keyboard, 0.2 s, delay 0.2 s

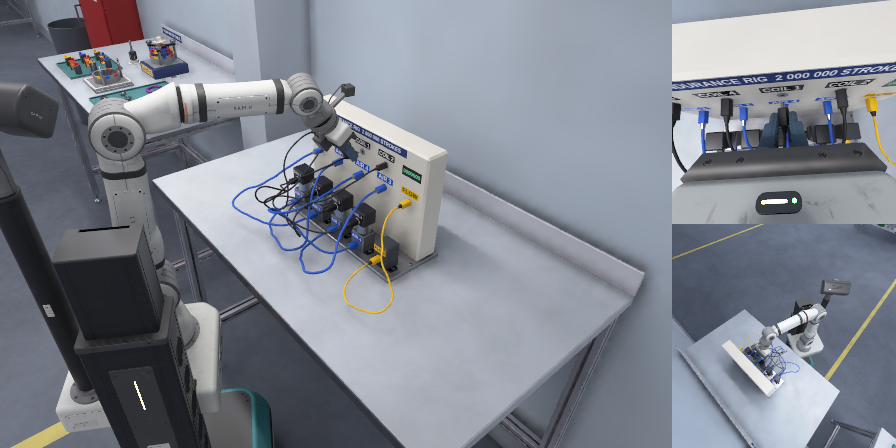R 33 573 1092, 46 81 36, 62 0 -78, 14. Base. Camera 811, 0 58 81, 100 0 0

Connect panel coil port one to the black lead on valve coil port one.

> d8 w7 x14
